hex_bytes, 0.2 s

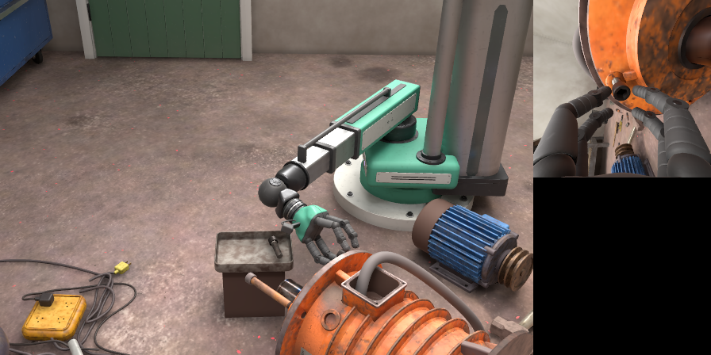R 173 896 1164, 67 23 -71, -35 93 -4, 28, tips 18 -22 147, 18 22 147, -18 22 146, -18 -22 146. Camera 1184, 0 51 86, 100 1 0

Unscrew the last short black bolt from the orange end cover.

80E7AC80185F7FCCFAC6C800800800800800800800800800800800800
